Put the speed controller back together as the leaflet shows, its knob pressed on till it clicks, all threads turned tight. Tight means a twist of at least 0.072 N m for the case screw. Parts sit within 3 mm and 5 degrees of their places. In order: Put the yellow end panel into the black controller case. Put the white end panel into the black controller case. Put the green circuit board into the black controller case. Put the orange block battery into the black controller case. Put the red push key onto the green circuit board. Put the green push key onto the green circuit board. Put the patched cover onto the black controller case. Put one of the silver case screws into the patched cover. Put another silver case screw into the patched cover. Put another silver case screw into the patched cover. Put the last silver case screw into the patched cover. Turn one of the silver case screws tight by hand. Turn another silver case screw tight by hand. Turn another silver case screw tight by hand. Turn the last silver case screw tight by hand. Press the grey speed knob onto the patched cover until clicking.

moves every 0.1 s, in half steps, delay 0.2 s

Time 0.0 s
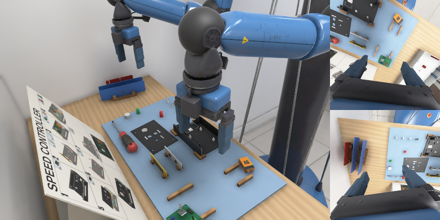C534 R464590457500600500572500431094e540554465 L515590350500600500572500431094e590543376

hold
R505500493 L499502496
R512502485 L497506490
R526506469 L496508482
R542508449 L494508475
R553508436 L494504475
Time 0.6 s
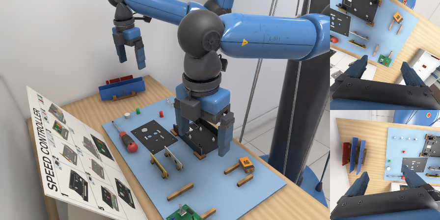C534 R465590456500600500572500431094e541555464 L515591349500600500572500431094e590542376

R558506427 L497502480
R558504427
R557504429 L499500497
R553504436
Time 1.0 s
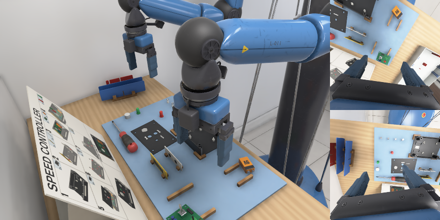C534 R477592440500600501572501431094e549556464 L514592344500600500572500431094e588541373

R544502448
R531500462
R520500475
R511500487
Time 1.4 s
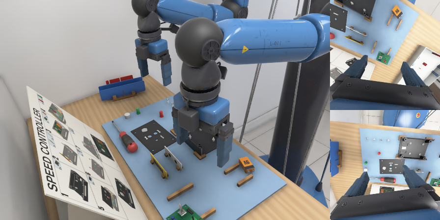C534 R487593427500600501572501431094e554556465 L514592344500600500572500431094e587541373

hold
hold
R500500500
B500499494
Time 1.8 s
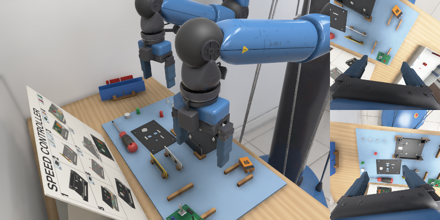C534 R489593424500600500572500431094e555556465 L514592343500600500572500431094e587541373

B498498480
B497496463
B496494450
B496492443
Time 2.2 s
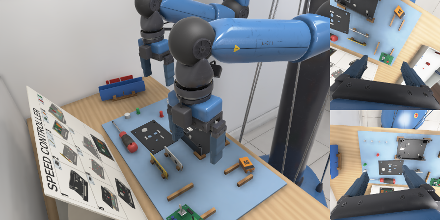C534 R489593430500600500569500428094e555556467 L510592348500600500569500428094e586541374

B495493443
B496494451
B497496464
L505498495 B499498483
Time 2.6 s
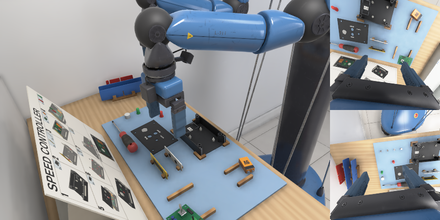C534 R487593455500600500556500417094e559556479 L494592371500600500556500417094e574541382

hold
hold
hold
hold
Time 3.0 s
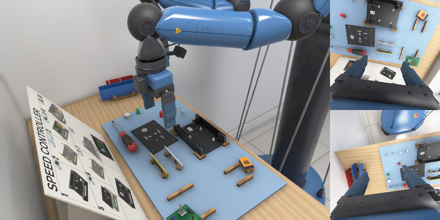C534 R488593461500600500552500415094e561556484 L491592377500600500552500415094e569541386

hold
hold
hold
hold
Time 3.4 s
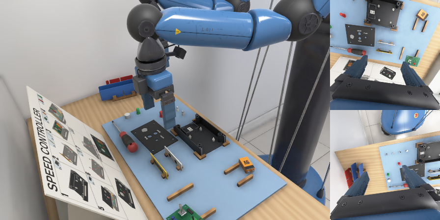C534 R487593461500600500552500415094e561556483 L490592377500600500552500415094e570541386

hold
hold
R500506500e500506500 L500506502e500506500
R500520502e500520500 L500518502e500520500
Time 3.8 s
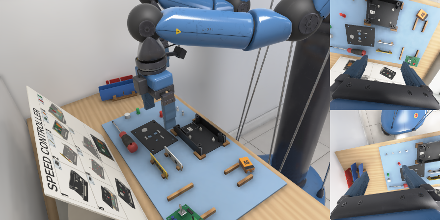C534 R488593461500600500552500415094e561556483 L491592376500600500552500415094e570541386

R500534502e500534500 L500534500e500534500
R500544500e502540500 L500546500e500540500
R500550498e504540500 L500550500e502542500
R500546498e502540500 L500544500e500540500
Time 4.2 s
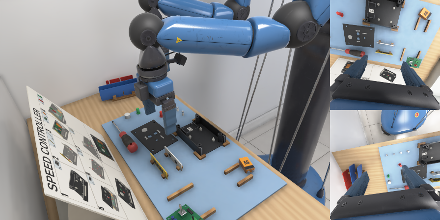C534 R487598461500600500552500415094e561560483 L491598377500600500552500415094e570545386

R500540500e500540500 L500540500e500540500
R500536502e500540500 L500538500e500540500
R500536502e500540500 L502538500e500540500
R500538500e500540500 L500536500e500540500
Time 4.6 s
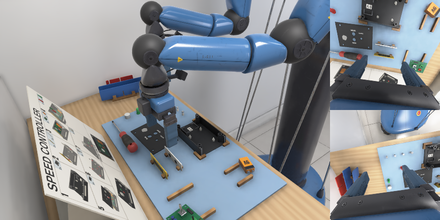C534 R487609461500600500552500415094e561569484 L490608377500600500552500415094e570554386

R500538498e500540500 L500538500e500540500
R500532498e498540500 L500532500e500540500
R500518500e496530500 L500518500e500530500
hold
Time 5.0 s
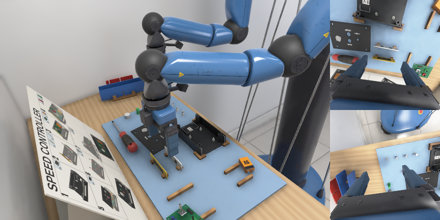C534 R487617461500600500552500415094e561578484 L491616377500600500552500415094e570563386

hold
hold
hold
hold
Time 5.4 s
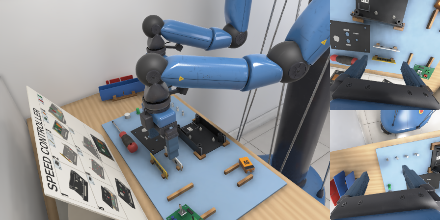C534 R487618461500600500552500415094e561582483 L490618377500600500552500415094e569566386

E509497
E532490
E560482
E580476
E579476
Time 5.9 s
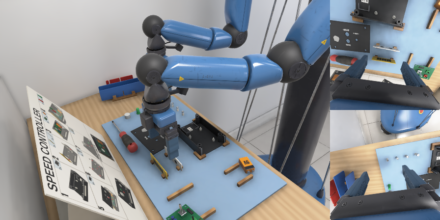C534 R487619461500600500552500415094e561582483 L490618377500600500552500415094e569566386

E556483
hold
hold
hold
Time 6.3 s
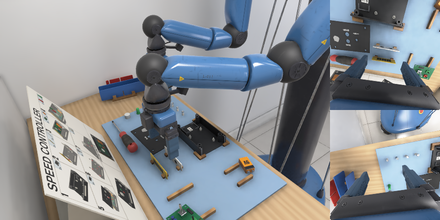C534 R487619461500600500552500415094e561582483 L491618377500600500552500415094e569566386

hold
hold
hold
L500502500500510500460
L498504499500526500460
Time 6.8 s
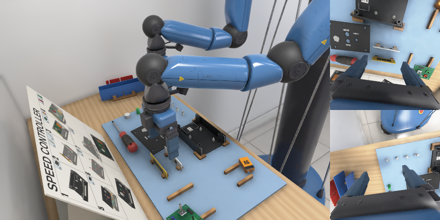C534 R487619461500600500552500415094e561582483 L490618377500600500552500415094e569566386

L495508497500546500460
L492512494500562500460
L490514493500574500460
L491514495500578500471
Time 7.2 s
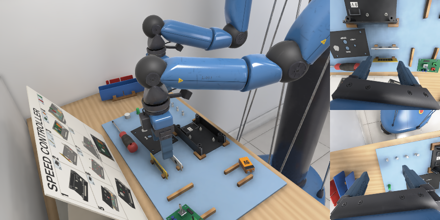C534 R487619461500600500552500415094e561582483 L490619376500600500528500404064e569566386

L491514495500580500500
L489514494500582500500
L490514493500580500500
L492514494499576502500
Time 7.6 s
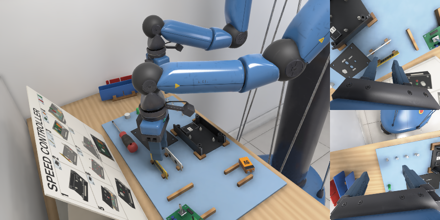C534 R487619461500600500552500415094e561582483 L488622375500600500476500403041e567564385

L493512496499566502500
L493508496500554500500
L495504497500538500500
L498504499500524500500
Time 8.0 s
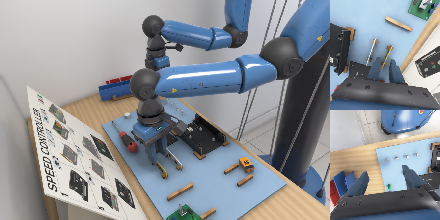C534 R487619461500600500552500415094e561582483 L486626374500600500424500435028e565563385

hold
L500500500500502500500
hold
hold
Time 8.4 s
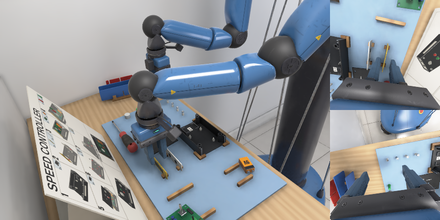C534 R487619461500600500552500415094e561582483 L485626373500600500415500448028e564562385

hold
L501506498
L503516499
L502522501500502500500
L500526500
L500522500
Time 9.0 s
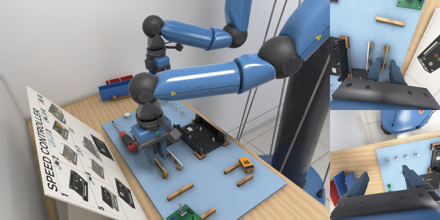C534 R487619461500600500552500415094e561582483 L485628373500600500415500448028e564562384

L500514500
L500506500
hold
hold
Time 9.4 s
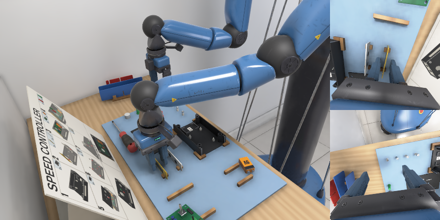C534 R487619461500600500552500415094e561582483 L485633373501600500414500448028e563562384

L500500500500500500472
hold
hold
hold
hold
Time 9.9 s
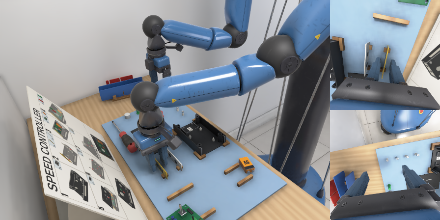C534 R487619461500600500552500415094e561582483 L485633373500600500414500448028e563561384

hold
L500496500
L500484500499498502500
L502468501499494502500
